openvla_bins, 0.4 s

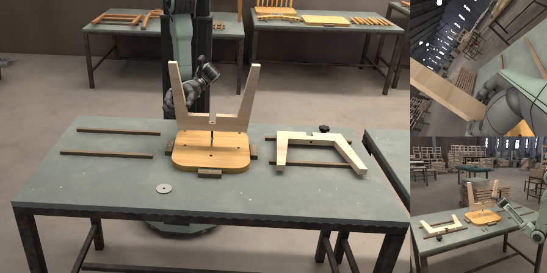R -89 -107 1363, 8 58 -81, -97 24 7, 36, tips 20 27 149, 27 81 150, 5 85 150, -16 87 146. Base. Camera 753, 2 -87 -49

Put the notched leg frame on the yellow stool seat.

128 145 138 128 126 128 48 128 128 128 128 128 128 128 128 128 128 128 128 128 128 128
